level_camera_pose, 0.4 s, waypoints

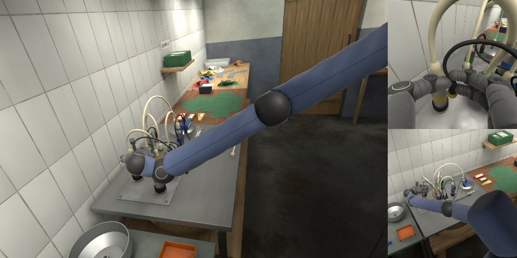R -327 540 831, -29 40 87, 95 2 31, 0, tips 0 -13 158, 15 3 158, -15 16 161. Base. Camera 701, -5 47 88, 99 12 0
R418635458471540587595502531000t500500500i500500500m500500500 B500500500

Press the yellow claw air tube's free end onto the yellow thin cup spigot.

R418634458471539587595502531000t500519488i500486491m500479488
